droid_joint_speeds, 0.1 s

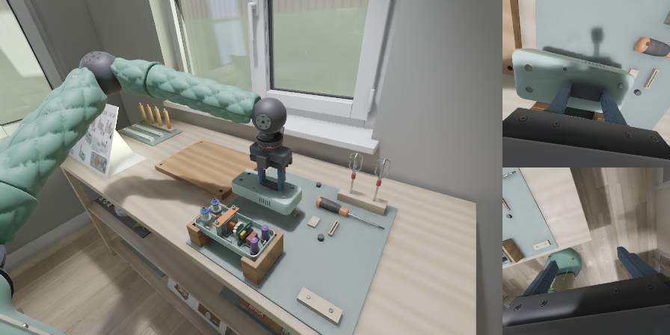R joints -3 118 22 115 -58 93 -148, 564 -478 317, 0 0 -100, 0 -100 0, 110. L joints 117 30 -111 108 110 -77 76, 712 32 122, 0 0 -100, 9 -100 0, 53. Torso joints 453. Base. Camera 263 -335 553, 60 59 -54, 67 -74 -7

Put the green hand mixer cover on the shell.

[0.00, 0.00, 0.00, 0.00, 0.00, 0.00, 0.00, 0.00, 0.27, 0.02, 0.09, 0.10, 0.26, -0.14, 0.07, 0.61, 0.002, 0.000, 0.000, 0.00]
